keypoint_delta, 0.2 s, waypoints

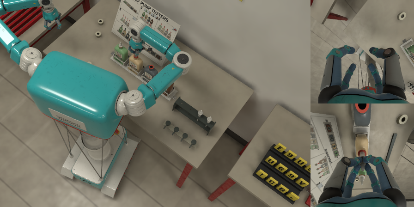R -37 1590 1065, -5 100 1, -99 -5 -12, 10, tips 0 -10 123, 11 0 123, 0 13 123, -12 0 123. L -497 1517 1182, -1 100 -1, 60 1 80, 50, tips 0 31 123, 32 0 123, 0 -32 123, -31 0 123. Base. Camera 1796, 4 91 42, 100 -4 0

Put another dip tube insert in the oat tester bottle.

R500522500490500499509501501t500510494i485501491m500482490r517501490 L500500500503500504497500496t500500500i500500500m500499500r499500500 B500500500
